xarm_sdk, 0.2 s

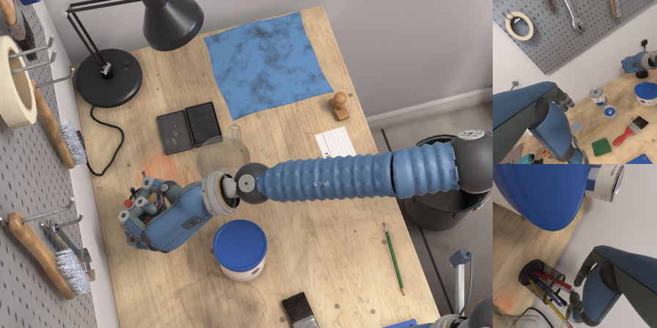R 1113 -508 143, 62 -71 -34, 67 70 -25, 7, tips 30 51 176, 32 97 179, 11 71 107, -19 67 95. L 773 11 383, 0 0 -100, -100 0 0, 154, tips 26 17 196, 37 -167 199, 7 -168 200, -22 -169 194. Camera 977 220 1713, -7 -43 -90, -97 25 -4
right.set_servo_cartesian([1113.1, -508.3, 142.8, -144.0, 64.8, 169.8])
right.set_gripper_position(39)
right.move_thumb(30.1, 51.2, 176.0)
right.move_index(31.9, 97.4, 178.9)
right.move_middle(10.9, 70.7, 106.6)
right.move_ring(-19.1, 67.0, 94.6)
left.set_servo_cartesian([773.2, 10.9, 382.7, 179.9, 0.1, -90.0])
left.set_gripper_position(850)
left.move_thumb(26.4, 17.3, 196.4)
left.move_index(37.1, -167.0, 198.5)
left.move_middle(7.1, -167.7, 199.6)
left.move_ring(-22.1, -168.6, 193.7)

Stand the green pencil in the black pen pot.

right.set_servo_cartesian([1113.4, -508.3, 142.7, -144.0, 64.8, 169.7])
right.set_gripper_position(33)
right.move_thumb(30.1, 50.7, 176.0)
right.move_index(32.0, 99.2, 178.7)
right.move_middle(10.9, 69.0, 114.7)
right.move_ring(-18.1, 64.9, 104.0)
left.set_servo_cartesian([773.1, 10.8, 382.8, 179.9, 0.0, -90.0])
